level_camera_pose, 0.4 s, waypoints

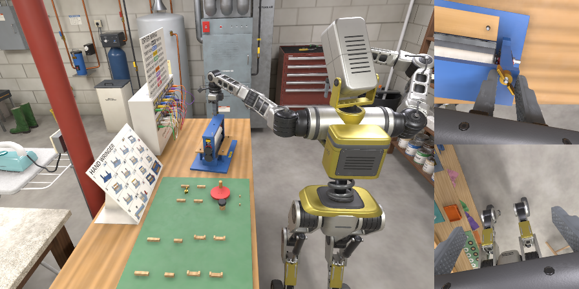R 578 472 1250, 0 100 0, 100 0 -8, 110. L -32 616 1427, -1 100 1, 29 -1 96, 23. Base. Camera 833, -2 50 86, 100 4 0
R644618563500600500600500492110 L492654607499600501529499596023 B500500500

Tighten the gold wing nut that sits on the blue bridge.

L492654607499600501573500569022
